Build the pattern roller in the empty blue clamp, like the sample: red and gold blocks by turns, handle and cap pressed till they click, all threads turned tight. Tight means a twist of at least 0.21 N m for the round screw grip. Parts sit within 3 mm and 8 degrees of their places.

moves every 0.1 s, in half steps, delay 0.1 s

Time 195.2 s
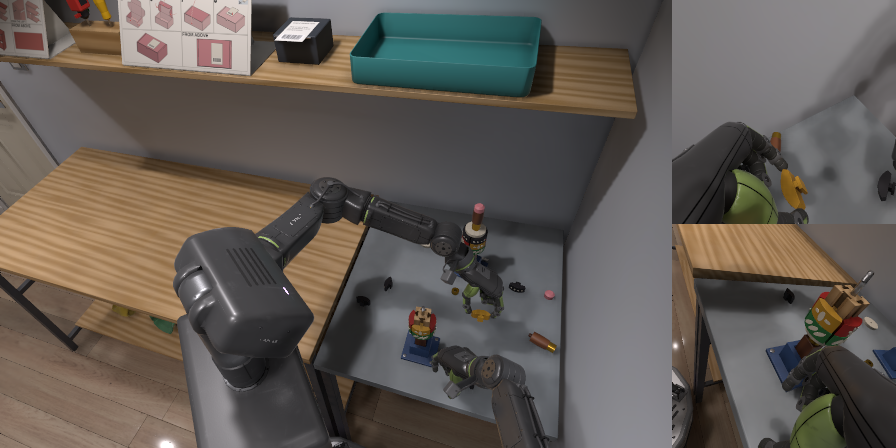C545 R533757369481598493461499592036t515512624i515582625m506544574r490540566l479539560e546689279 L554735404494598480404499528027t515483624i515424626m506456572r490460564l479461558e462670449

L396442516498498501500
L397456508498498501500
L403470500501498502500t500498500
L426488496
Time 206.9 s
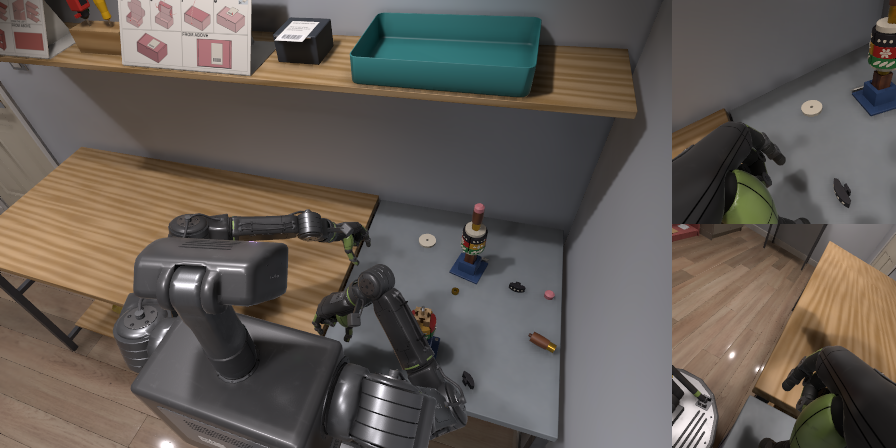C545 R472738397493598481406500533036t515512624i515582625m506544574r490540566l479539560e531727345 L487743459532593481452499412040t515491625i515415626m506457574r490460566l479461560e387680428

R597470573e559440542 L507516496
R600478574 L517532493
R603488568500502500500 L534556483
R608498560500508500500 L548574475
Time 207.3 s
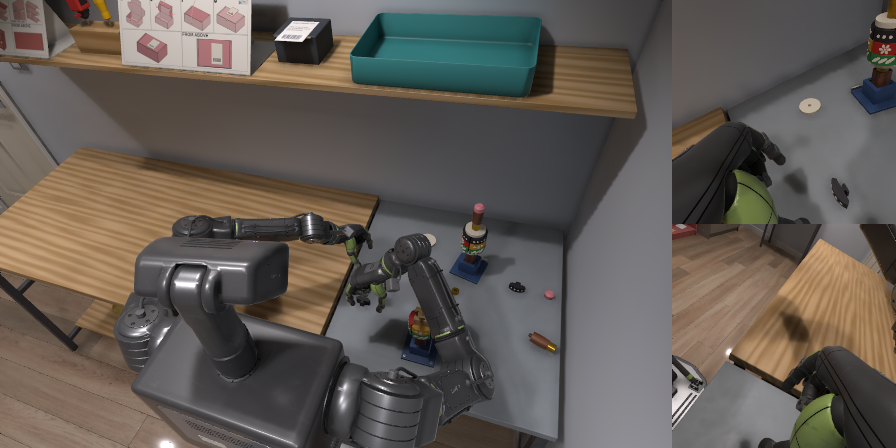C545 R494732413492598481406499533036t515512624i515582625m506544574r490540566l479539560e541716353 L490749459532593481452499412040t515491625i515415626m506457574r490460566l479461560e391684427

R609508546503536501500 L559578473
R606516529504564502500 L559572478
R597522513506580503500 L545554481e560532480
R585524504505586501500 L526536490
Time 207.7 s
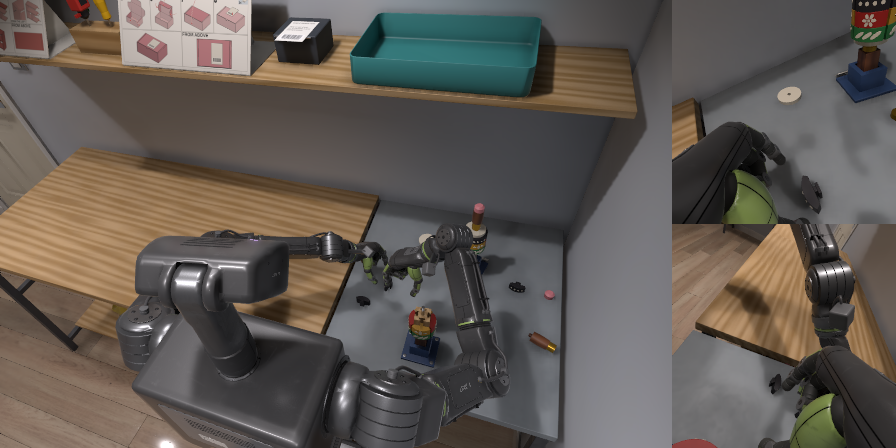C545 R517734423485598486421497562036t515512624i515582625m506544574r490540566l479539560e548715344 L502765454532593481452498412040t515491625i515415626m506457574r490460566l479461560e405695422

R576524496505588501500 L508516498
R571524492507588500500 L499504498
R568528486508588498500e486534418
R567530485508588498500e471538429
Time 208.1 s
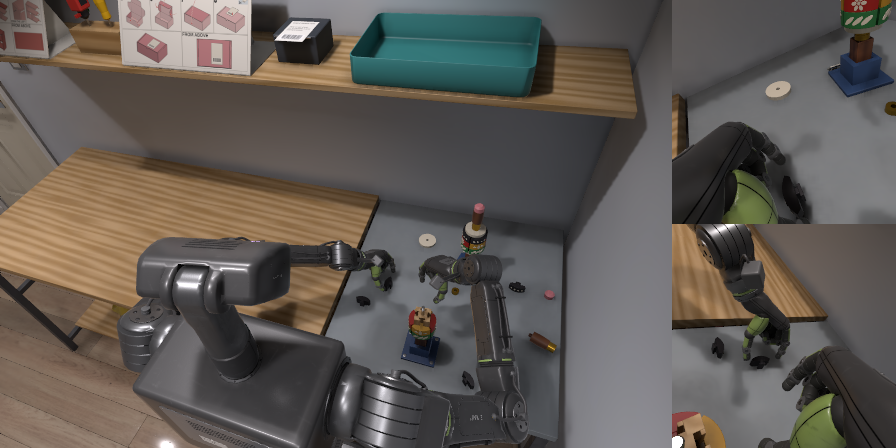C545 R535740423479598502475493597036t515512624i515582625m506544574r490540566l479539560e549721326 L504769453532593481452499412040t515491625i515415626m506457574r490460566l479461560e407696421

R564530484508588498500e459540445 L497498499
R565532481505588497500e448542461
R565536481505588497500e435546479
R567538485506588494500
